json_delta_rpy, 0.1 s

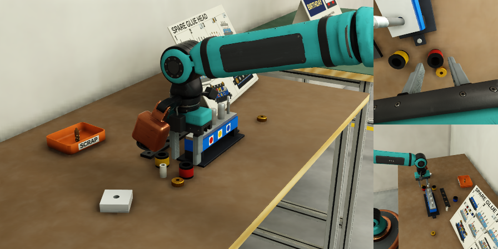R 541 -121 53, 0 0 -100, -97 24 0, 48. Camera 205 878 573, 29 -87 -39, -95 -31 -1

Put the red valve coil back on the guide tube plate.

{"arm": {"position": {"x": 0.3, "y": -0.2, "z": -7.4}}}
